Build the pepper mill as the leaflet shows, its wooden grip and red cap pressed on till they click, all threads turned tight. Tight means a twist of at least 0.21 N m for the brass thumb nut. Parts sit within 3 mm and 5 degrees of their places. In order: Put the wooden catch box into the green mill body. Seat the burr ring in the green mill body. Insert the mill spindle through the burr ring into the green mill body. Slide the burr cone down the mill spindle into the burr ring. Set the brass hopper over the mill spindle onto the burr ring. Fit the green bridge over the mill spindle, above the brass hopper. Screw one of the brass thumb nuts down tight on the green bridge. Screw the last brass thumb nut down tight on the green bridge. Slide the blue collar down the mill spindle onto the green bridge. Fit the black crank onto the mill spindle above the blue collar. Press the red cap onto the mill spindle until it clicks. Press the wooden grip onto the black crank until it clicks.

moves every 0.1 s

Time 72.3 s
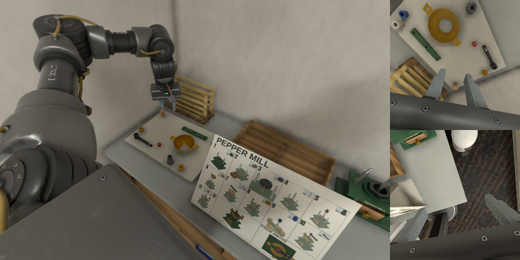C544 R647592255500600500575500433110e637510195 L471618403497598519401500485036e422537363 E542544

hold
hold
hold
L499509493502503500503
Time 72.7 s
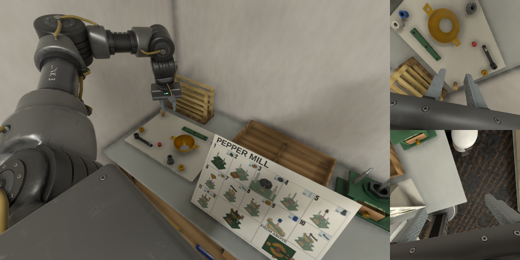C544 R647592255500600500575500433110e637510195 L471618403497598519401500485036e422537363 E542544

L499519485504507500506
L499528478505511500500
L500533474506513500500
L500535472507513500500
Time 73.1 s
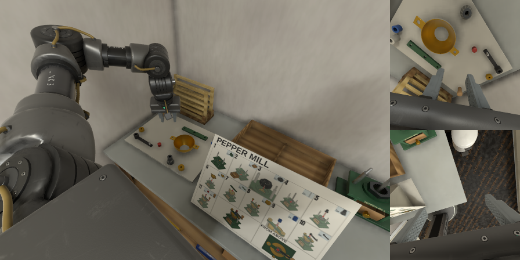C544 R647592255500600500575500433110e637510195 L471630395500596526400500499042e417543362 E542544

L500536471507513499500
L499536471507513499500
L499535472507513499500
L500533473506513498500e486525494
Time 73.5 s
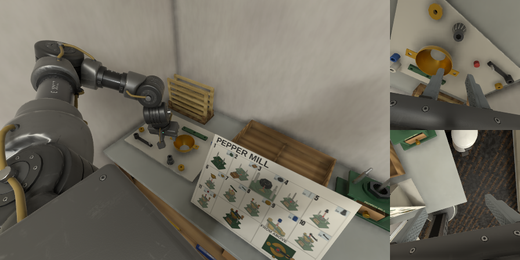C544 R647592255500600500575500433110e637510195 L471645382506593536402499519042e413551361 E542544

L501531475505512498500e486525494
L500523480505509498500
L500515487503506499500
L500507494501503499500
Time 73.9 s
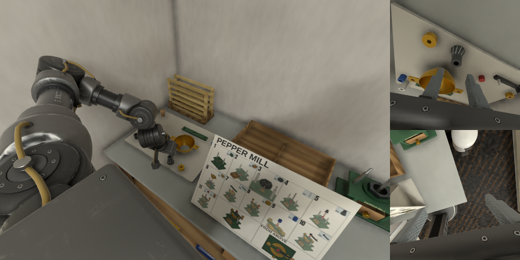C544 R647592255500600500575500433110e637511195 L472656374514590541405500532042e409559358 E542544

L500502498
hold
L500500500500500500500
L500500500500498500500
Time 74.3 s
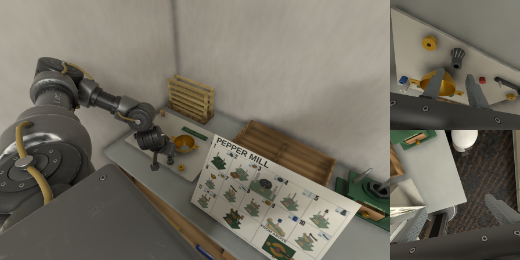C544 R647592255500600500575500433110e637511195 L471657373515590541406500533042e408560358 E542544

L501504500500489500500
L501508500500481500500
L501515500500483500500
L500520500500490501500
